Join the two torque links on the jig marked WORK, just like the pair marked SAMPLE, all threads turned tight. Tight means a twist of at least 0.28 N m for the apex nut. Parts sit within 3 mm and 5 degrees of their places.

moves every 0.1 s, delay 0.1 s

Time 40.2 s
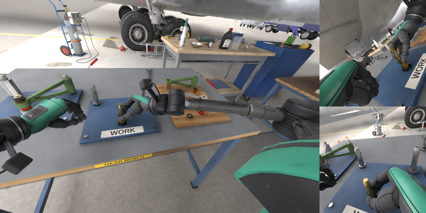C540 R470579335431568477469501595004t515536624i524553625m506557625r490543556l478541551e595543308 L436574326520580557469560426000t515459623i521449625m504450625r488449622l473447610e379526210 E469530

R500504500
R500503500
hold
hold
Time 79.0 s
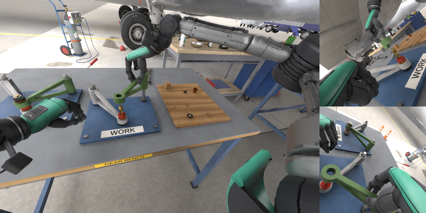C540 R480554360499600500409499541008t515534624i525557626m505558625r490543556l478541551e579511317 L436574326520580557469560426000t515459623i521449625m504450625r488449622l473447610e380525210 E469530

R501510500
hold
hold
hold
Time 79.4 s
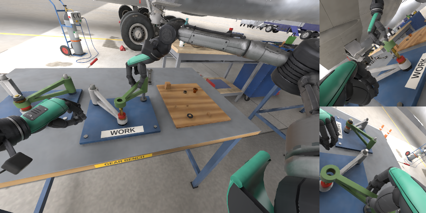C540 R480558360499600500409499542008t515534624i525557626m505558625r490543556l478541551e580513317 L436574326520580557469560426000t515459623i521449625m504450625r488449622l473447610e380525210 E469530

R500501500
R500504500
R500509500e500500500
R500512500
R500514500
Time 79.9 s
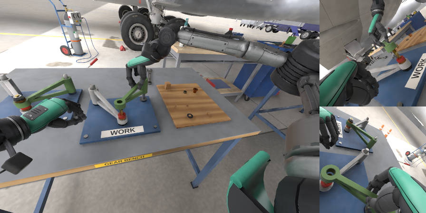C540 R480560360499600500409499542008t515534624i525557626m505558625r490543556l478541551e580513317 L436574326520580557469560426000t515459623i521449625m504450625r488449622l473447610e380525210 E469530

R501514500
R501514500
R501513500
R500508500
